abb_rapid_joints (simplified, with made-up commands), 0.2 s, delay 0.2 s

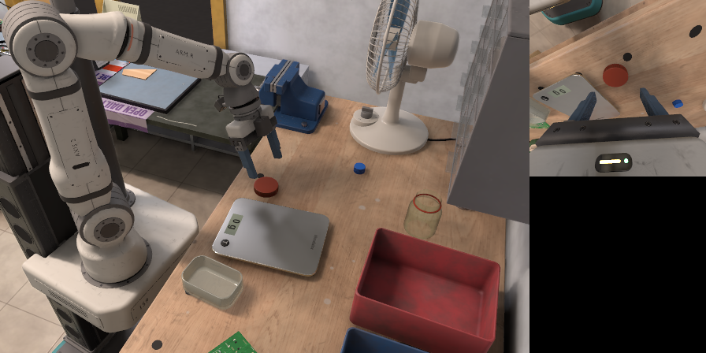R joints -61 -6 126 -26 55 -97, 306 278 75, 38 -6 -92, 14 99 0, 80. Torso joints 341. Camera 723 -437 769, -38 65 -66, 86 51 0
MoveAbsJ [-61.0,-6.5,126.3,-26.2,54.9,-96.7], v10, fine, tool0;
g_MoveTo 80.0;
Set_torso [340.7];

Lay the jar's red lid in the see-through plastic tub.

MoveAbsJ [-59.8,-3.5,130.4,-28.3,48.4,-94.1], v150, fine, tool0;
g_MoveTo 71.0;
